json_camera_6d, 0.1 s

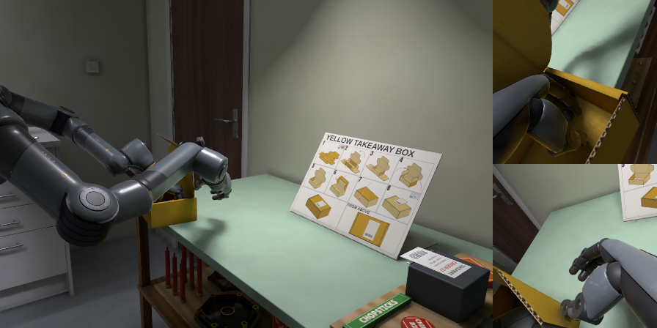R -126 72 1171, -60 38 70, 78 9 62, 41, tips 16 19 123, 26 77 124, 6 77 124, -15 77 121. L -246 160 1214, -3 98 22, -100 -3 -3, 25, tips 17 -26 123, 25 -67 125, 6 -68 124, -15 -69 121. Base. Camera 1261, 2 -97 -23
{"right": {"position": [-0.126, 0.072, 1.171], "rotation": [-0.169, -0.920, 0.354, 0.780, 0.095, 0.618], "gripper": 0.041, "thumb": [0.016, 0.019, 0.123], "index": [0.026, 0.077, 0.124], "middle": [0.006, 0.077, 0.124], "ring": [-0.015, 0.077, 0.121]}, "left": {"position": [-0.246, 0.160, 1.214], "rotation": [0.022, 0.217, -0.976, -0.999, -0.025, -0.028], "gripper": 0.025, "thumb": [0.017, -0.026, 0.123], "index": [0.025, -0.067, 0.125], "middle": [0.006, -0.068, 0.124], "ring": [-0.015, -0.069, 0.121]}, "base": [0.000, 0.000, 0.000]}

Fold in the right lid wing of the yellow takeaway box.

{"right": {"position": [-0.152, 0.066, 1.189], "rotation": [-0.165, -0.921, 0.353, 0.775, 0.101, 0.624], "gripper": 0.044, "thumb": [0.017, 0.016, 0.123], "index": [0.026, 0.077, 0.124], "middle": [0.006, 0.077, 0.124], "ring": [-0.016, 0.077, 0.121]}, "left": {"position": [-0.251, 0.177, 1.219], "rotation": [0.022, 0.217, -0.976, -0.997, -0.063, -0.037], "gripper": 0.031, "thumb": [0.017, -0.025, 0.123], "index": [0.025, -0.072, 0.126], "middle": [0.006, -0.074, 0.126], "ring": [-0.015, -0.069, 0.122]}, "base": [0.000, 0.000, 0.000]}
